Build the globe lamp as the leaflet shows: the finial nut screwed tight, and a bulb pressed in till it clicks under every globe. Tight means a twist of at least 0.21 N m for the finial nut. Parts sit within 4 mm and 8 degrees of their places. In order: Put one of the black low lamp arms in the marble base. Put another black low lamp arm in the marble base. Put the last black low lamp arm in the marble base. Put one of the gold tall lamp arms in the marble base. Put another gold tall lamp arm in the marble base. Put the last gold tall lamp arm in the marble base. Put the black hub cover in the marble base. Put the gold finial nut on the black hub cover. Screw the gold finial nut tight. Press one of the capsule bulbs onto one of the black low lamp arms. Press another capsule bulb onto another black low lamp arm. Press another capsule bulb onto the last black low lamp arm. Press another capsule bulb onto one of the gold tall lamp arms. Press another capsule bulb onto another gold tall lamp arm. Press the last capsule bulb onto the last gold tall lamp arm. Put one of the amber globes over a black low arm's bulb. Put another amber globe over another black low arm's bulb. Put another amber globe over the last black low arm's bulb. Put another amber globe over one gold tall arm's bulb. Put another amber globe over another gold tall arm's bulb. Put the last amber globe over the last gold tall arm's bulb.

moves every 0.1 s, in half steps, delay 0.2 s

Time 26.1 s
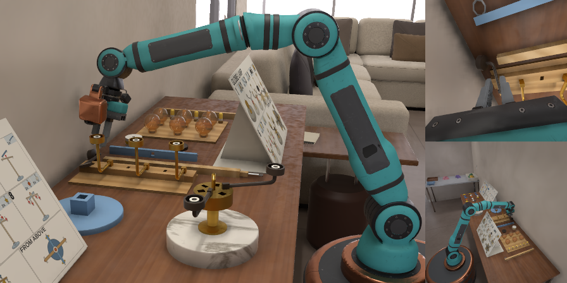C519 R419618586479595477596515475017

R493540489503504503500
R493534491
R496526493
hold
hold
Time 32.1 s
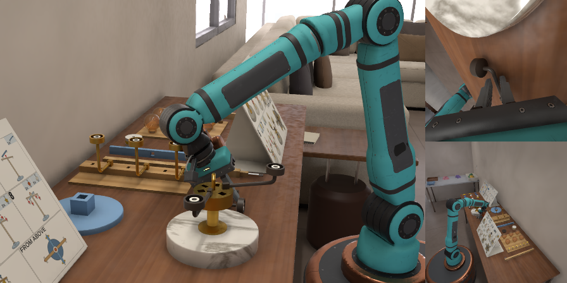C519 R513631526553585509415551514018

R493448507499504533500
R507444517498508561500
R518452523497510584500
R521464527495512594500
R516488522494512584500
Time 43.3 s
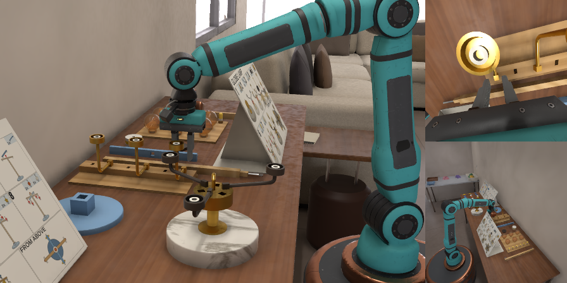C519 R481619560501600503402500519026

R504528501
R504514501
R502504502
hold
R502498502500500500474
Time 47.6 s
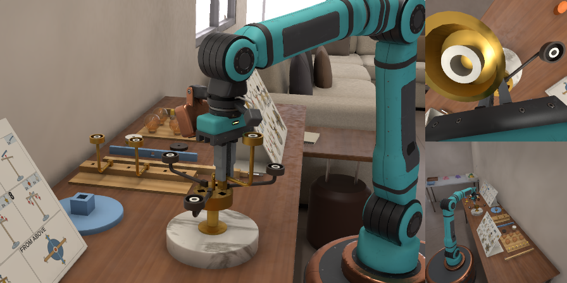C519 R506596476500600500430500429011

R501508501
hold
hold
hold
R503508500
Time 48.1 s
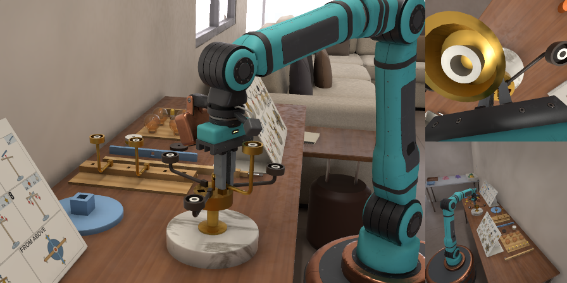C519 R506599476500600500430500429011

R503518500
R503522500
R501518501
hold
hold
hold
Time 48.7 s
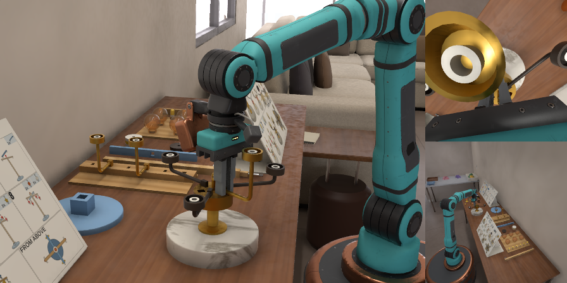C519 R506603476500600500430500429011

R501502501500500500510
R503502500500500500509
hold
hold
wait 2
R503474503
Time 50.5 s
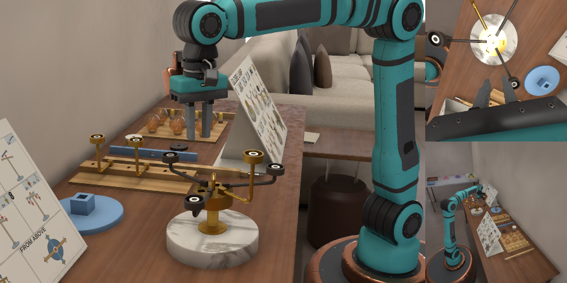C519 R490581505501600500411501455025

R433502624504540501500
R433508625504540501500
R434516623504538501500
R434526623502538502500
R436540620502538502500
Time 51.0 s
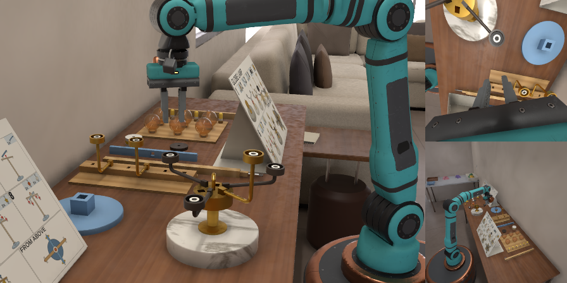C519 R475582531501600501401501483025

R439552615502536502500
R445568604502534502500
R450586593502530500500
R461606575502524500500
R470614556502518502500
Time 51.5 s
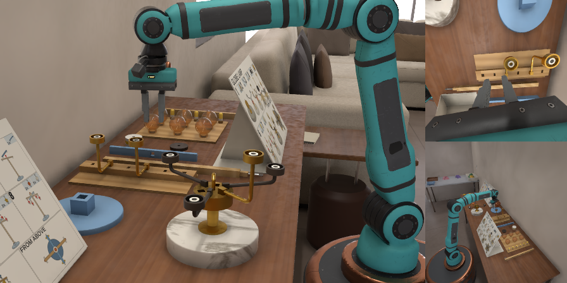C519 R461592555500600501400500509025

R485604535
R493582519
R500548508
hold
hold
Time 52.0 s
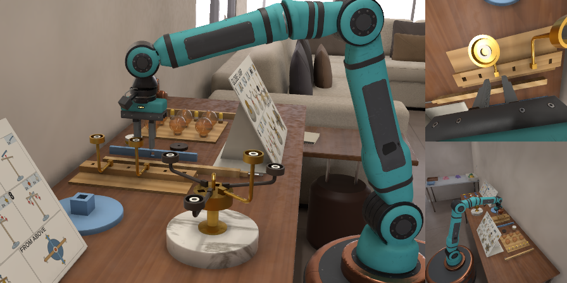C519 R456614565500600502402500519025

hold
R502498500
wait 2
R502512500
R502528500500502500500
R502540502
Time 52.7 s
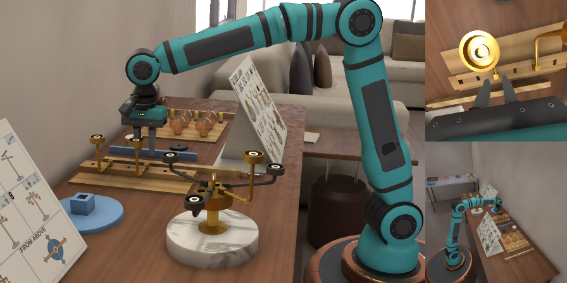C519 R456616565500600502402500519025

R504542501
R504534501
R502526502
R502516502
hold
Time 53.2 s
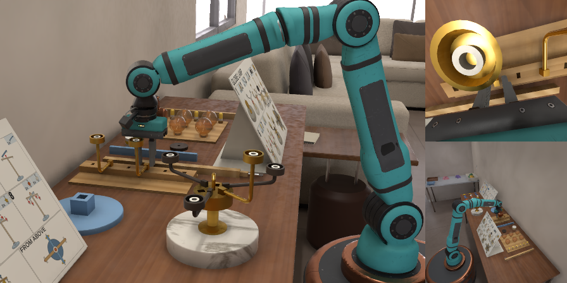C519 R456625565500600502402500520025

hold
R502496500500500500475
hold
hold
hold
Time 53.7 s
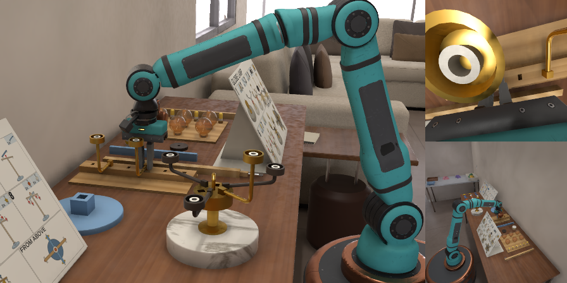C519 R456626565501600502402500520011

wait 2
R502474500
R502450500500498500500
R504420497500492500500
R508402490500482500500
R513388473500454500500
R521382456500426498500
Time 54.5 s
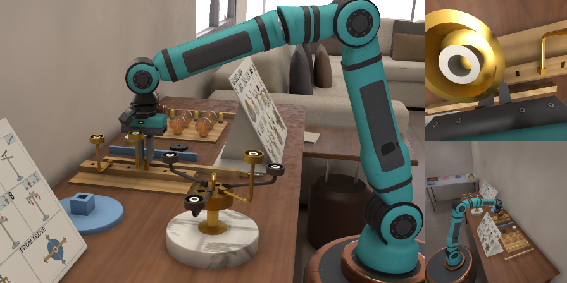C519 R456618564501600503402500518011

R527392443498402498500
R532408437498388498500
R533428433498382498500
R534442431499378497500
R534452430498378496500
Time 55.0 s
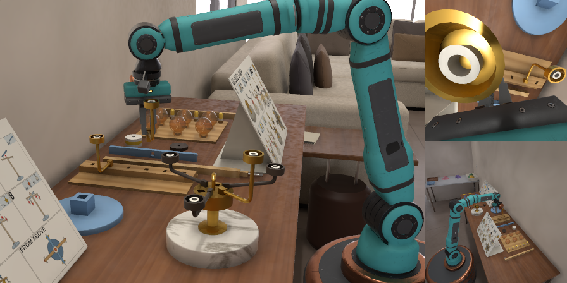C519 R461596554500600503410501457011

R533458431498378496500
R534464430498378497500
R533468430499378498500
R533472431497378499500
R534474431498378498500
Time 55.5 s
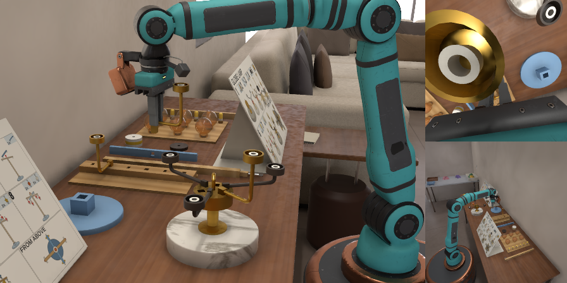C519 R466587540500600502470502405011

R532478432498378498500
R534478430499378498500
R534480430499378497500
R534480431500376497500
R533480431497376497500
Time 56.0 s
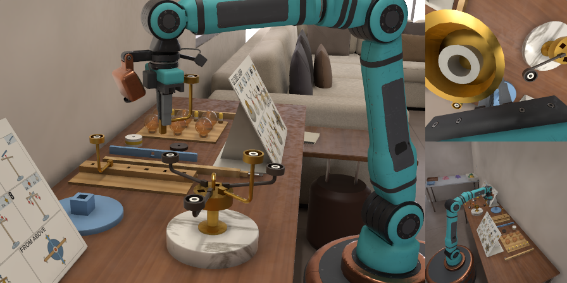C519 R474582524500600502564502424011

R533480432498378497500
R533482431499378498500
R533484431500378498500
R533488430498378498500
R532490430498378498500
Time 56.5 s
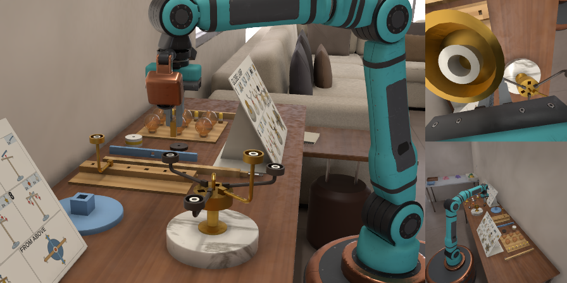C519 R480579509500600501600500505011

R534494431498378499500
R534498430500378500500
R533504431500378500500
R533514430500378500500
R532532431499378498500
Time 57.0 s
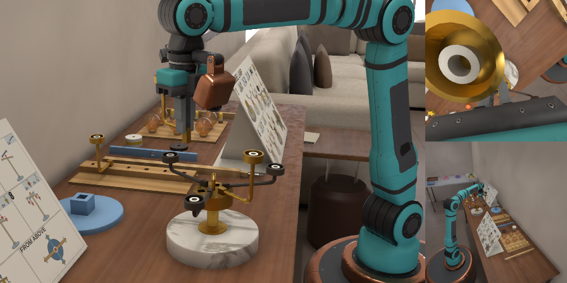C519 R487578493500600501557499582011

R531548436497386499500
R525560452498414500500
R517560470498446500500
R510540485500474500500
R505520495
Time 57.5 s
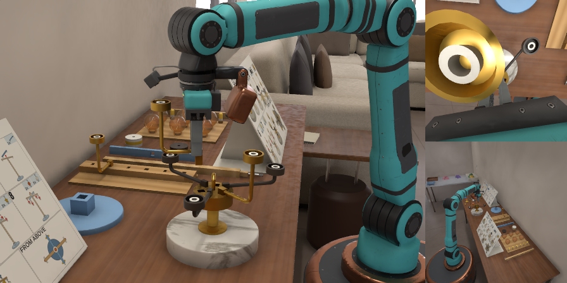C519 R493587480500600500481500598011

hold
hold
hold
R503514503499500502500
R503532503
R503536503
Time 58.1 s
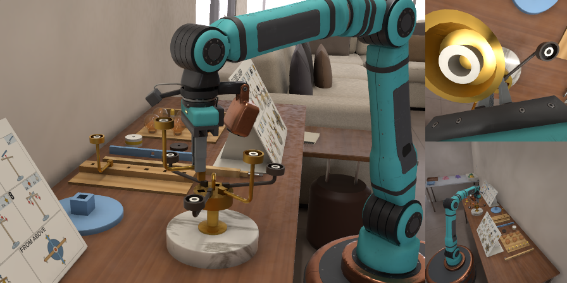C519 R493591479500600500474500597011

R502528501
R502518501
R502514501
hold
hold
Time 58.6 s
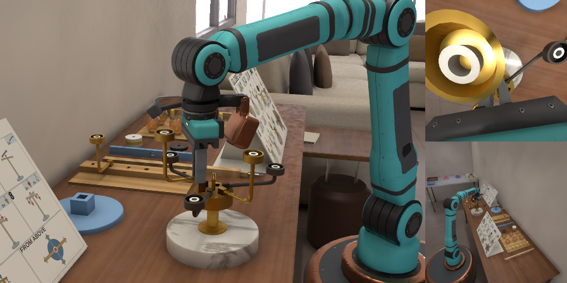C519 R493598479500600500474500596011

hold
hold
R502508501
R502518501
R502522501
R502518501
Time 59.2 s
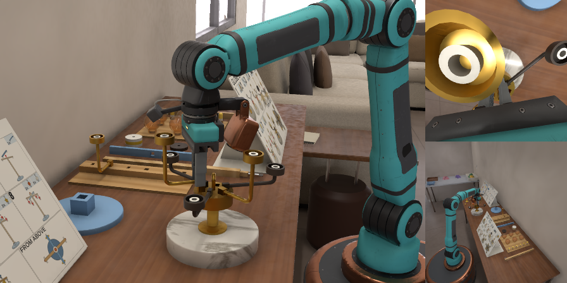C519 R493600479500600500474500597011

hold
hold
hold
R502500501500502500510
R502500501500502500509
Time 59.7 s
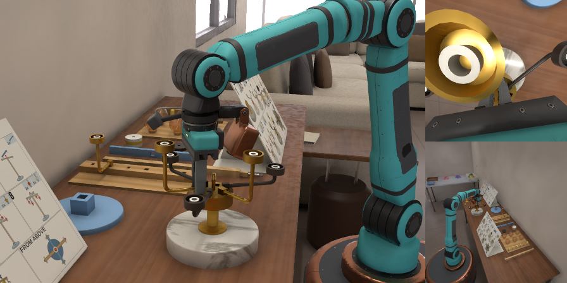C519 R493603479500600500474500596011

hold
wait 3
R503476503
R501450502499502502500
R498414508499510502500
R494392515500522500500
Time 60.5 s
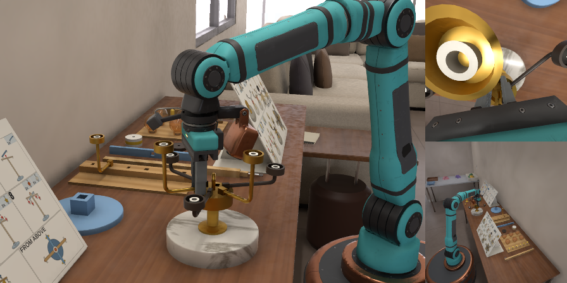C519 R493602479500600500475500597020

R482384533500550500500
R470392547500576500500
R460420561500600500500
R455448570500612500503
R454476571500616500500
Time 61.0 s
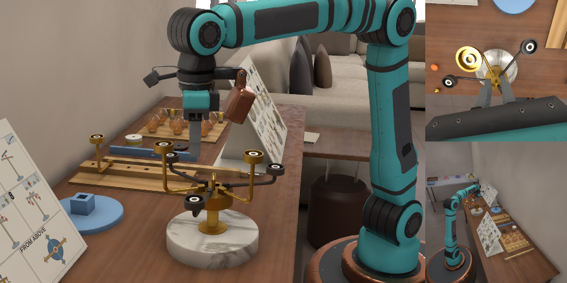C519 R489580485500600500506500600020

R453492574500618500500
R453504573501618502500
R453510573501618502500
R452512572501618501500
R452512574502618501500
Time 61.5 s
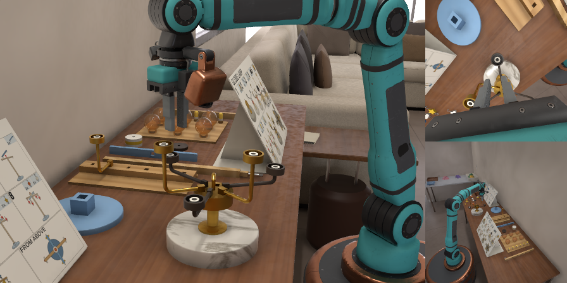C519 R479577500500600500580500560023

R452514573501620503503
R453514574502620502500
R455512573500618502500
R453512573500618502500
R454512574501618502500
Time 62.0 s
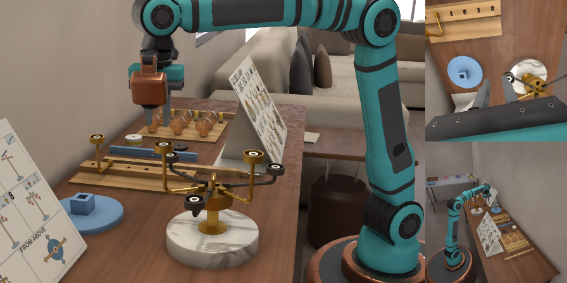C519 R468580516500600501597500475026

R454514572501618502500
R454514572501618502500
R452512572503618503500
R452512571502618504500
R453512572501618503500
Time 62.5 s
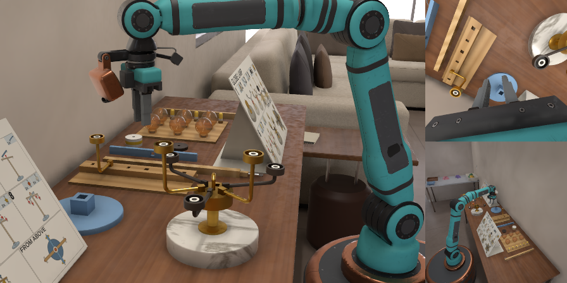C519 R457584531501600501542500409026

R453512573502618502500
R452514574502618502500
R453512574502618502500
R453514573501618504500
R452520572502618503500
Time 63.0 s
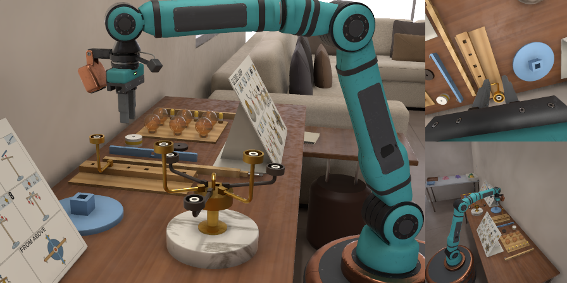C519 R447587547500600501457501410026

R454530572503618503500
R454548573502618501500
R454568571501614503500
R462590561501596503500
R470604546502574502500
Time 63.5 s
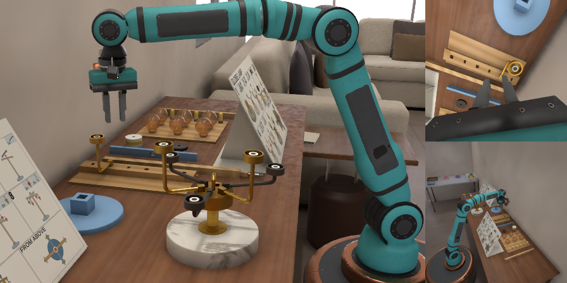C519 R436594562500600502403501476026

R484598528502546502500
R493578515500526502500
R499546506
hold
R502504502
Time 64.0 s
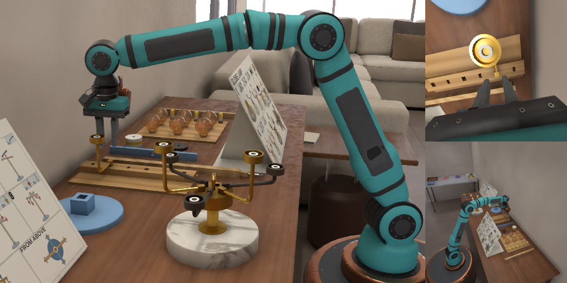C519 R431614570500600502402500520026

hold
hold
hold
R502512500
R502526500502498500500
R502538502
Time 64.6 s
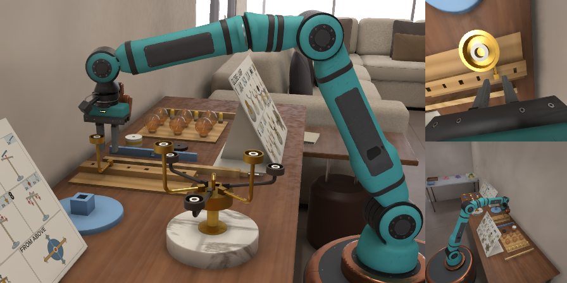C519 R430616570500600502402499521026

R502540502
R502534502
R502528502
hold
hold
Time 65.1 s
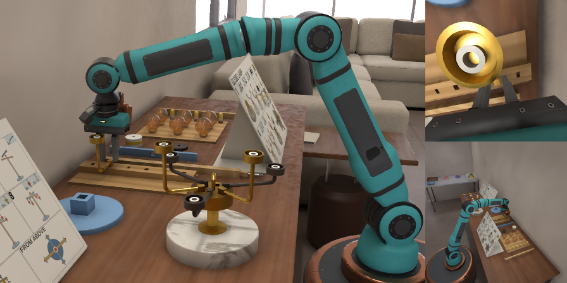C519 R431623570500600503402500520026

hold
R504498499500500500474
hold
hold
hold
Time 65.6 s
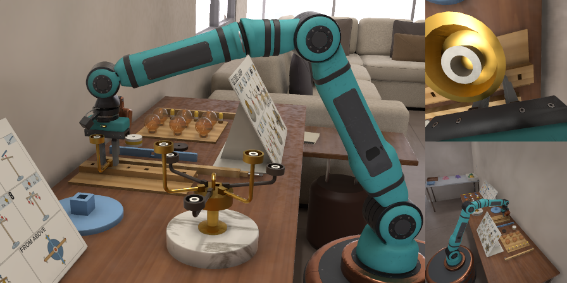C519 R431626570500600503402500520012

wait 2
R502476502
R504456497498498500500
R515434485498484500500
R530426467500466500500
R550424447500442498500
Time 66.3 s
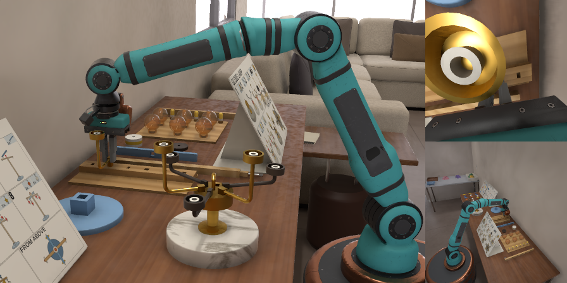C519 R431620569500600503401500517011

R564426430500424498500
R576430418498412498500
R581432413498406498500
R582434412497404497500
R582436412497402497500
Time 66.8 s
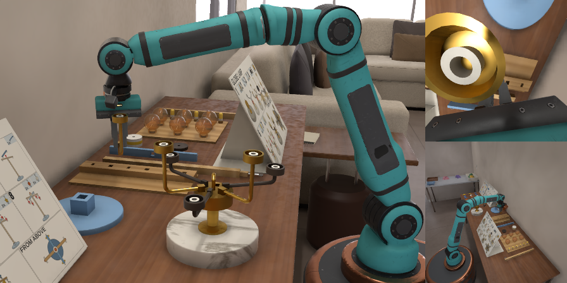C519 R444605555500600503407501464011

R583438411498402496500
R582438412498402499500
R583438410499402499500
R583440410497402500500
R584440409496400497500
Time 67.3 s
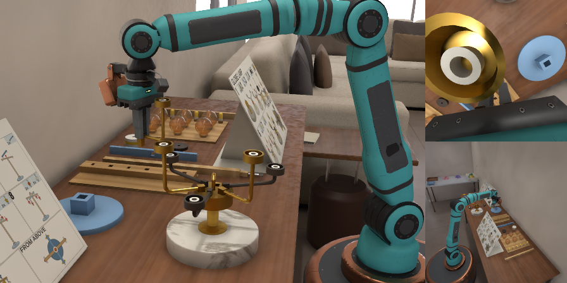C519 R461593535500600502455502411011

R584444409497400497500
R584446409498398498500
R587450407498398498500
R588456405498396500500
R590464404498396499500
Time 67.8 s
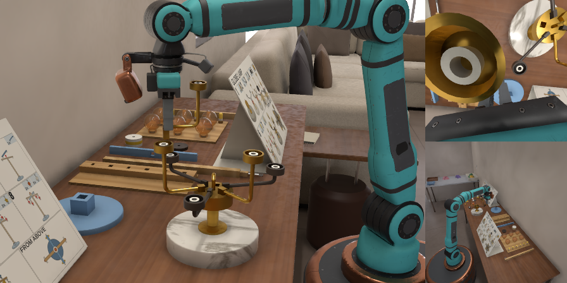C519 R477583517500600501521501402011

R589478403498394499500
R588496405498394499500
R580528413499404499500
R566560428499422498500
R545572453499448498500
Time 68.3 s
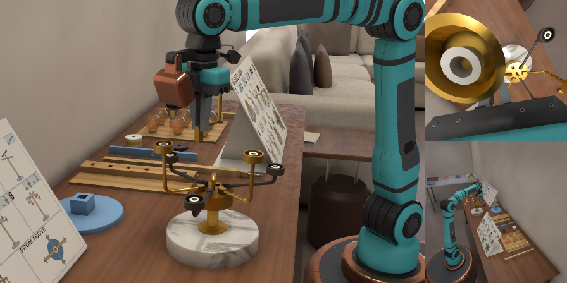C519 R497579495499600500588501452011

R526566474499472498500
R511542490
R505518496498496501500
hold
R502498501
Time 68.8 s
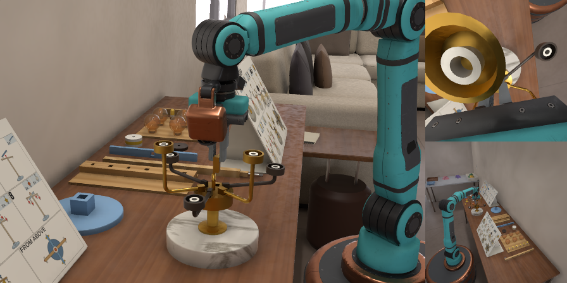C519 R503591489500600500597500474011

hold
hold
R502514501
R504532499
R504536499
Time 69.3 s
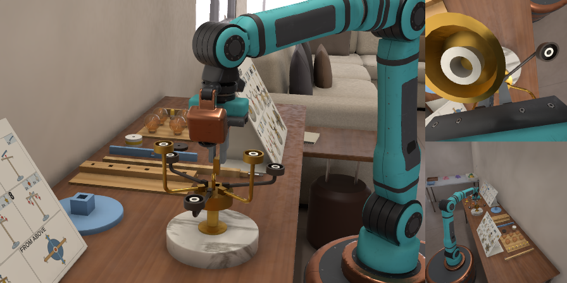C519 R503592489500600499597500475011

R502530499
R502520501
R502514501
R502508501
hold
